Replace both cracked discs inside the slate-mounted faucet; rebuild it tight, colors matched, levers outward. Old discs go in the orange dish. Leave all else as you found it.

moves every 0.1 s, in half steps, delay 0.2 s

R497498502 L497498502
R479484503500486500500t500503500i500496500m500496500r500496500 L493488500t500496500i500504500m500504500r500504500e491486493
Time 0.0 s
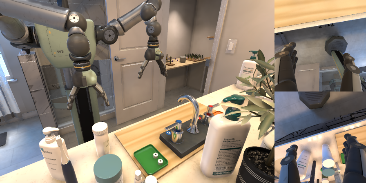C525 R451573384500600500594500533126t500425645i523574647m500574647r477574647e380477393 L523561447501600499406500467126t500576645i523426647m500426647r477426647e528467519

R452460505500466500500t500507500i500493500m500493500r500493500 L488474495t500493500i500508500m500508500r500508500e479464492
R429438505500450500500t500510500i500491500m500491500r500491500 L481464495t500490500i500510500m500510500r500510500e476460491
R414428507500438500500t500510500i500490500m500490500r500490500 L478462494t500489500i500510500m500510500r500510500e482470492
R410426509500434500500t500509499i500490499m500490499r500490499 L479462492t500491500i500510500m500510500r500510500
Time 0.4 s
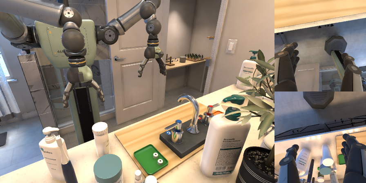C525 R442565385499600500584501553117t500431646i523566647m500566647r477566647e371470392 L522557446501600500406500467117t500569645i523434647m500434647r477434647e524461518

R412424508500434500500t500507499i500489499m500489499r500489499 L482460490t500493500i500510500m500510500r500510500
R414424507500432500500t500506500i500490500m500490500r500490500 L483460491t500494500i500511500m500511500r500511500
R414424507501432502500t500506500i500490500m500490500r500490500 L482456490t500494500i500511500m500511500r500511500
R412426508501434502500t500507500i500489500m500489500r500489500e419452541 L481458491t500493500i500511500m500511500r500511500
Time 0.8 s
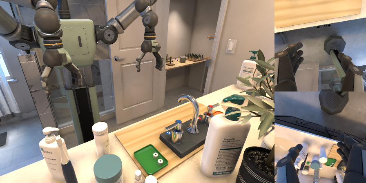C525 R423549386501600499547500588095t500441645i523553646m500553646r477553646e350457396 L518548444501600499406500467095t500559646i523447647m500447647r477447647e521457518

R412424508501434502500t500509500i500488500m500488500r500488500e418454546 L482462492t500492499i500511500m500511500r500511500
R415426509501436502500t500510500i500488500m500488500r500488500e424462548 L483466494t500491499i500511500m500511500r500511500
R416428508501436502500t500510500i500488500m500488500r500488500e429468549 L486472496t500491500i500512500m500512500r500512500
R427436506500444500500t500510500i500488500m500488500r500488500e440474547 L488478495t500490500i500512500m500512500r500512500
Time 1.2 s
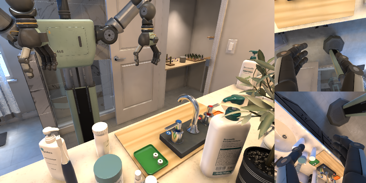C525 R405533388500600500500500600073t500449645i523540647m500540647r477540647e331448405 L514540442501600499406500467073t500551645i523460647m500460647r477460647e517452517

R445454505500460500500t500510499i500489500m500489500r500489500 L490480494t500490500i500512500m500512500r500512500
R467472503499474503500t500509500i500495500m500495500r500495500 L494484497t500490500i500505500m500505500r500505500
R487488501t500510500i500495500m500495500r500495500 L496492500t500490500i500505500m500505500r500505500
Rt500511500i500496500m500496500r500496500 Lt500489500i500504500m500504500r500504500
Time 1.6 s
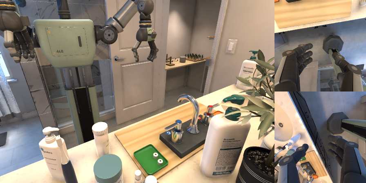C525 R392522388500600500467500595050t500460645i523527647m500527647r477527647e320444414 L512536441501600499406500467050t500541645i523473647m500473647r477473647e515450516

R501500502500500500500t500512500 Lt500488500
Rt500504499 Lt500496499i500503499m500503499r500503499
Rt500511497i500493499m500493499r500493499 Lt500488497i500507498m500507498r500507498
R495498503t500503500i500499500m500499500r500499500 Lt500497500i500500499m500500499r500500499
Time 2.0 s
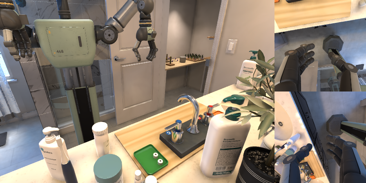C525 R393522388500600500467500594035t500470645i523524647m500524647r477524647e321444414 L512536441500600499406500467035t500530645i523476647m500476647r477476647e515450516

R493498504t500503500i500499500m500499500r500499500 L495496503t500498500i500500501m500500501r500500501
R495498503t500500501i500503500m500503500r500503500 L495496503t500500501i500497501m500497501r500497501
R497498502
hold
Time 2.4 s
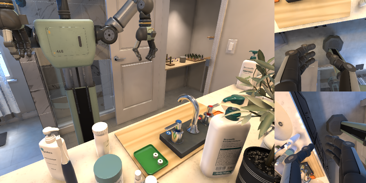C525 R392522389500600500467500594029t500474644i523522646m500522646r477522646e320444414 L512536441500600499406500467030t500526645i523478647m500478647r477478647e515450517

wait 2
L499498503500498500500
L500498504498496501500
L501498506497494502500
L505496509497492502500
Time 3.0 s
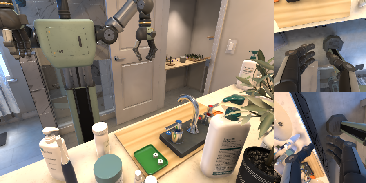C525 R392522389500600500467500594031t500474645i523523646m500523646r477523646e320444414 L512535441500600499406500466031t500525645i523477647m500477647r477477647e515450517

L508496509496490505500
L508496509494488506500e504510519
L509498511494486506500e504512523
L510498513495482508500e508518525
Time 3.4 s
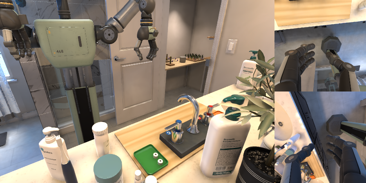C525 R392522389500600500467500594031t500474645i523523646m500523646r477523646e320444414 L514535443497600496408496460031t500525645i523477647m500477647r477477647e517453522

L510500513493480511500e510524529
L512500512493480511500
L512502512493478511500
L509506511492476514500
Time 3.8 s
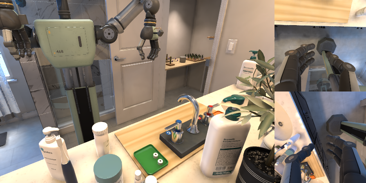C525 R392522389500600500467500594031t500474645i523523646m500523646r477523646e320444414 L516535445491599490415487448031t500525645i523477647m500477647r477477647e519458528

L508508509491476517500e515540533
L505510509492476518500
L501512506492476518500
L498514501492476521500
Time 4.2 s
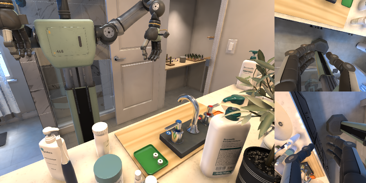C525 R392522389500600500467500594031t500474645i523523646m500523646r477523646e320444414 L519537447482597482428474435031t500525645i523477647m500477647r477477647e522468536

L494516497493478523500
L489518493495480524500e522558510
L484518489496480525500e525568504
L481518483497482527500e526568496
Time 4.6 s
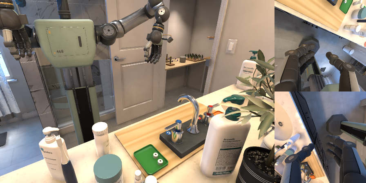C525 R392522389500600500467500594031t500474645i523523646m500523646r477523646e320444414 L519541446470591472446460426031t500525645i523477647m500477647r477477647e526480541

L473520479500484528500e526566489
L469518474500488528500e525562483
L464516470502490527500e526564473
L458512464504492526500e525558464
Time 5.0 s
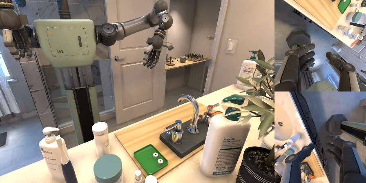C525 R392522389500600500467500594031t500474645i523523646m500523646r477523646e320444414 L514545442455583466466449421031t500525645i523477647m500477647r477477647e532494539

L453510460504496523500e525554455
L451508460508498521500e525546448
L449504461509498520500e522536443
L445500463510500517500e518532440
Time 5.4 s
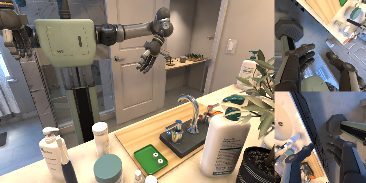C525 R392522389500600500467500594031t500474645i523523646m500523646r477523646e320444414 L505548433442574466480447418031t500525645i523477647m500477647r477477647e537506530

Re502500499 L445496463512502512500e517522434
L446498464515504510500e514508429
L444494464517504506500e513500420
L448496468519502500500e510488427
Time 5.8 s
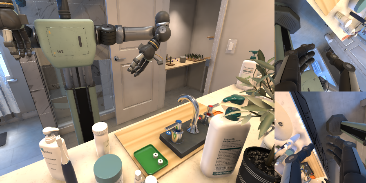C525 R392522389500600500467500594031t500474645i523523646m500523646r477523646e320444414 L494548425433569473485452414031t500525645i523477647m500477647r477477647e540510517

L455498471520500498500e505482430
L461496474519500493500e500472430
L465498481520498491500e494462434
L474496483520496486500e493456441
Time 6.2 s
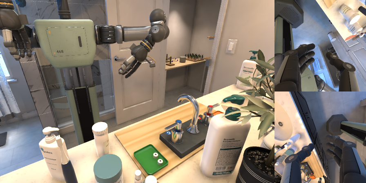C525 R392522388500600500467500594031t500474645i523523646m500523646r477523646e320444414 L484548418432572484485465408031t500525645i523477647m500477647r477477647e541506501

L481494483519494484500e487448443
L487494487518494480500e486444448
L494492490517492478500e481442453
L501492490516488476500e479440461
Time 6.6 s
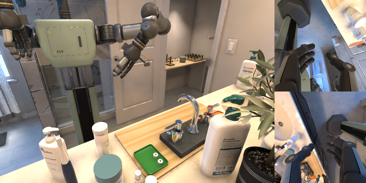C525 R392522389500600500467500594031t500474645i523523646m500523646r477523646e320443414 L479548414440580494485481403031t500525645i523477647m500477647r477477647e539495490

L509490492514486476500e476438468
L515486494514486476500e474434476
L520484495511484475500e471438478
L526482496509482476500e469440483
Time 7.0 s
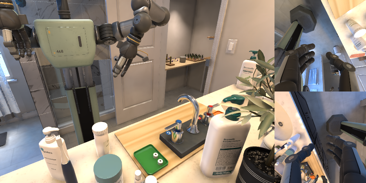C525 R392522389500600500467500594031t500474645i523523646m500523646r477523646e320444414 L481546411455589499492495400031t500525645i523477647m500477647r477477647e534482483

L527480498509482476500e470442488
L530478499506482475500e469444491
L531476501505482476500e469446495
L532476502504482479500e469450499
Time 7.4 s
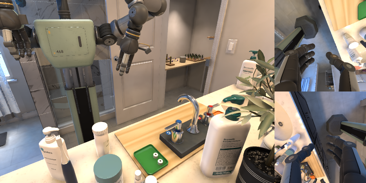C525 R392522389500600500467500594031t500474645i523523646m500523646r477523646e320444414 L487543410472596501505503400031t500525645i523477647m500477647r477477647e528470481

L531476505502482480500e470456501
L531474505501484483500e472462503
L528476504500486484500e473466502
L524478505501486486500e476470503
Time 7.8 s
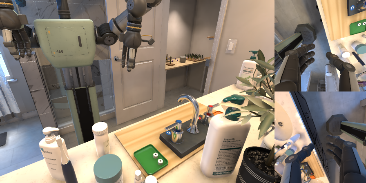C525 R392522389500600500467500594031t500474645i523523646m500523646r477523646e320444414 L495538411487599501519503402031t500525645i523477647m500477647r477477647e522460483

L520480507500486488500e479474501
L517482506501490490500e482478501
L515484505499492491500e486482499
L510488506499494494500e488488500
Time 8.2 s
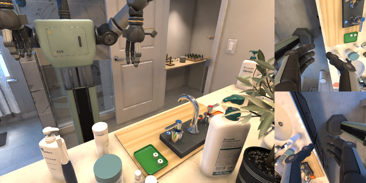C525 R392522389500600500467500594031t500474645i523523646m500523646r477523646e320444414 L501533411496600500529501404031t500525645i523477647m500477647r477477647e518454484

L505492504500496496500
hold
hold
L498498501
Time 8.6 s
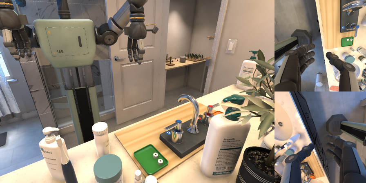C525 R392522389500600500467500594031t500474645i523523646m500523646r477523646e320444414 L503532412500600500533500406031t500525645i523477647m500477647r477477647e516452485

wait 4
L499498503
hold
hold
hold
B501502501
B504508503
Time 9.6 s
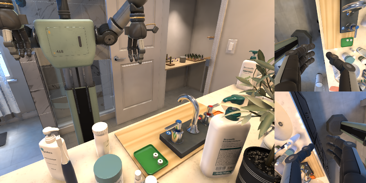C525 R392522389500600500467500594031t500474645i523523646m500523646r477523646e320444414 L503531412500600500533500406031t500525645i523477647m500477647r477477647e516452485

L501500502 B509517507
B514527510
B518536514
B522543517
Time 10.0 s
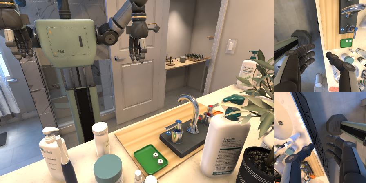C525 R397522388501600500465500594031t500474645i523523646m500523646r477523646e329444412 L508531413501600500534500406031t500525645i523477647m500477647r477477647e524453486

B525549520
B527554521
B528557522
B529558523
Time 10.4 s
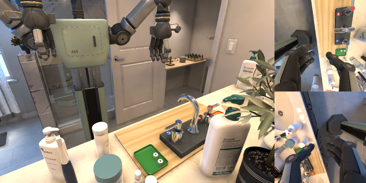C525 R427522385500600500460500592031t500474645i523523646m500523646r477523646e358444405 L537532416500600500539500408031t500525645i523477647m500477647r477477647e548453491

B530560524
B529560524
B528558523
B527553521
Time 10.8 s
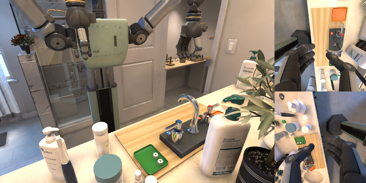C525 R463522385500600500454500589031t500474645i523523646m500523646r477523646e393444400 L571531423500600500546500411031t500525645i523477647m500477647r477477647e577453499

B524547518
B521542516
B517535514
B513526511
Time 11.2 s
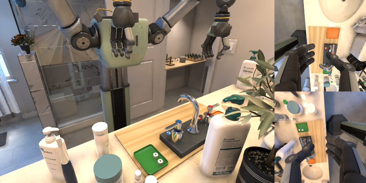C525 R497522387499600500449500586031t500474645i523523646m500523646r477523646e423444398 L602532432499600500551500414031t500525645i523477647m500477647r477477647e601452507

B509517507
B505508504
hold
hold
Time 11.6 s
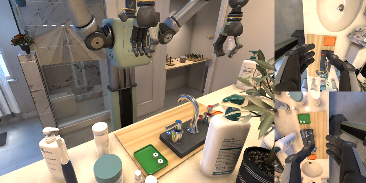C525 R512522389500600500446500584031t500474645i523523646m500523646r477523646e435444397 L615532437500600500554500416031t500525645i523477647m500477647r477477647e610452511

hold
hold
hold
hold
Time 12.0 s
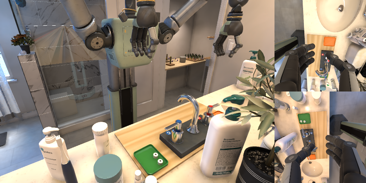C525 R510522388500600500446500584031t500474645i523523646m500523646r477523646e435444397 L613531436500600500554500416031t500525645i523477647m500477647r477477647e609452511

hold
hold
hold
R496502501 L496500501
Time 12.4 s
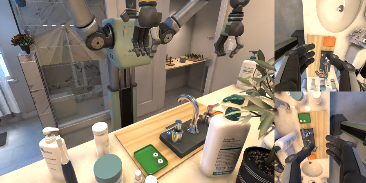C525 R511522388500600500446500584031t500474645i523523646m500523646r477523646e435444397 L614532437500600500554500416031t500525645i523477647m500477647r477477647e610453511

R498512501e504514499 L498512501e500514494
R498528501e504532499 L499530503e498530494
R499540503e504542499 L499540503e499542496
R499544503e504544499 L498542501e501544496
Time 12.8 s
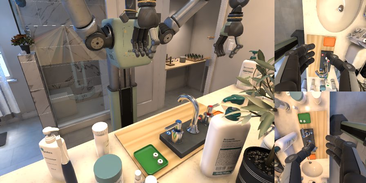C525 R511524388500600500446500584031t500474645i523523646m500523646r477523646e435447396 L614534437500600500554500416031t500525645i523477647m500477647r477477647e610456511

R498538501e504540501 L498536501e499540496
R496524501e503528501 L497522503e499528496
L497506503
R497498503
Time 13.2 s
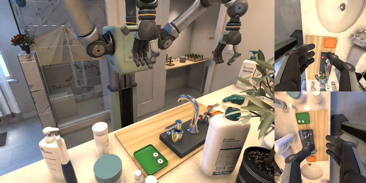C525 R511533388500600500446500584031t500474645i523523646m500523646r477523646e435455397 L614543437500600500554500416031t500525645i523477647m500477647r477477647e610464511

hold
hold
hold
E493501
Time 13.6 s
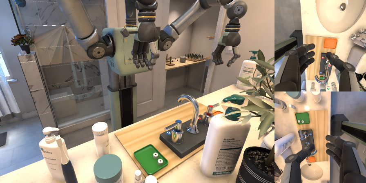C525 R511533389500600500446500584031t500474645i523523646m500523646r477523646e435455397 L614543437500600500554500416031t500525645i523477647m500477647r477477647e610464511

E471503
E439506
E408509
E388511
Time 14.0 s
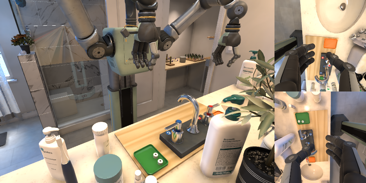C525 R511533388500600500446500584031t500474645i523523646m500523646r477523646e435455397 L614543437500600500554500416031t500525645i523477647m500477647r477477647e610464511

E385511
E401510
E433507
hold
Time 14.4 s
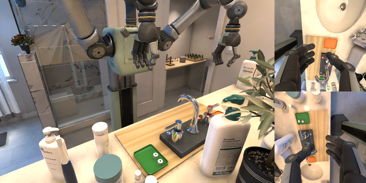C525 R511533388500600500446500584031t500474645i523523646m500523646r477523646e435455397 L614543437500600500554500416031t500525645i523477647m500477647r477477647e610464511

hold
hold
hold
hold
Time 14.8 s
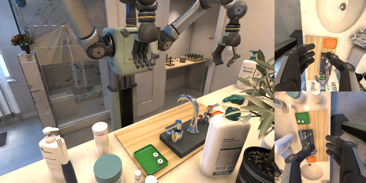C525 R511533388500600500446500584031t500474645i523523646m500523646r477523646e435455397 L614543437500600500554500416031t500525645i523477647m500477647r477477647e610464511

hold
R527514477502500501500 L477510469502500501500
R555530452503500502500 L455524433503500502500
R574542433505500503500 L444534410503500502500
R581548426505500503500 L439538402503500502500
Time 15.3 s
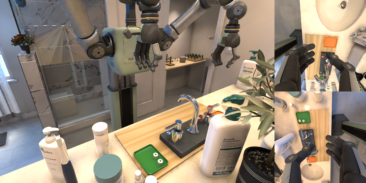C525 R517536384499600501446498584031t500474645i523523646m500523646r477523646e443456395 L609545430499600501554502416031t500525645i523477647m500477647r477477647e609464503

R575560431505500503500 L436538403505500503500e465510388
R564572444503500502500 L435540409e460516392
R547588459 L438550415502500501500
R532594473501500498500e550552470 L448562429502498504500
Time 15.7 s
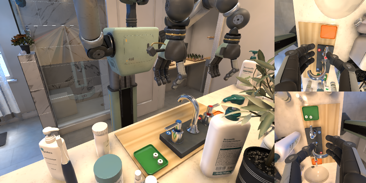C525 R534550368495600506446492584031t500474645i523523646m500523646r477523646e465463389 L596555408497600505554506416031t500525645i523477647m500477647r477477647e602466479

R517584485 L465562454
R505562496 L485554479
R500532504 L495530497
L498508503
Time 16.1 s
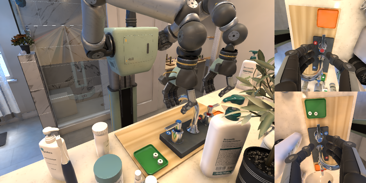C525 R538568364496600507446492584031t500474645i523523646m500523646r477523646e471473384 L589568396496600507554508417031t500525645i523477647m500477647r477477647e599474465

hold
hold
hold
R500500500
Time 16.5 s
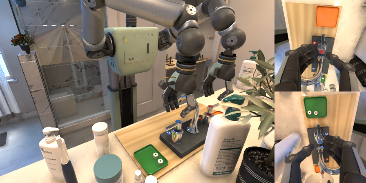C525 R538569364496600506446492584031t500474645i523523646m500523646r477523646e471473383 L588569397496600506554508416031t500525645i523477647m500477647r477477647e599475465

L501500503
L502498504
L501498503
hold
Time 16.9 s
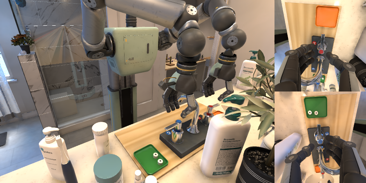C525 R538569364496600507446492584031t500474645i523523646m500523646r477523646e471473383 L589569397495600506554508416031t500525645i523477647m500477647r477477647e599475465

hold
R492536502500498500500 L498534503501504498500
R488570504 L498566503501508498500
R491572504e506554468 L497568501
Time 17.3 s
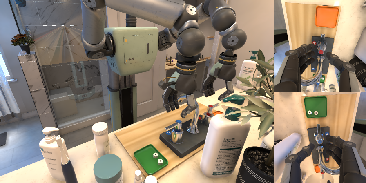C525 R538572364496600506446492584031t500474645i523523646m500523646r477523646e471475382 L589572397496600507554508416031t500525645i523477647m500477647r477477647e600476464

R497550501e508544477 L497546501
R498526503500500500500e508524488 L498522503
hold
hold
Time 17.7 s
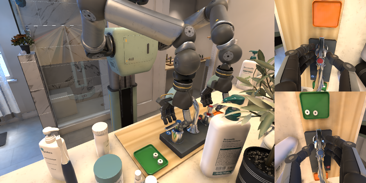C525 R537584364496600507445492583031t500474645i523523646m500523646r477523646e471483377 L589583396496600507552508415031t500525645i523477647m500477647r477477647e602482461

hold
hold
hold
R500500500
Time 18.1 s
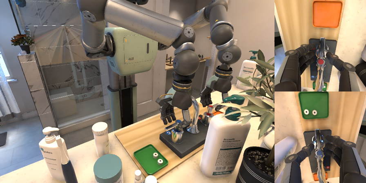C525 R537584365496600507445492583031t500474645i523523646m500523646r477523646e471483377 L589583397496600507552508415031t500525645i523477647m500477647r477477647e602482462

R502498501
L498498503
hold
R499500502
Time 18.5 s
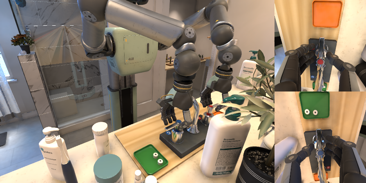C525 R537584365496600507445492583031t500474645i523523646m500523646r477523646e472483377 L589583397496600507552508415031t500525645i523477647m500477647r477477647e602482461

hold
Rt500503500i500497500m500497500r500497500 Lt500497500i500504500m500504500r500504500
Rt500505500i500496500m500496500r500496500 Lt500495500i500505500m500505500r500505500
Ri500496500m500496500r500496500 Lt500495500i500505500m500505500r500505500
Rt500505500i500496500m500496500r500496500 Lt500495500i500505500m500505500r500505500
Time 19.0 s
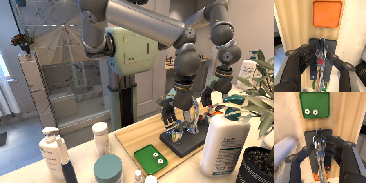C525 R537584364496600507445492583029t500476645i523522646m500522646r477522646e472483377 L589583397496600507552508415028t500524645i523478647m500478647r477478647e602482461

Rt500505500i500496500m500496500r500496500 Lt500495500i500505500m500505500r500505500
Ri500496500m500496500r500496500 Lt500495500i500505500m500505500r500505500
Rt500505500i500496500m500496500r500496500 Lt500495500i500505500m500505500r500505500
Rt500504500i500496500m500496500r500501500 Lt500495500i500505500m500505500r500501500
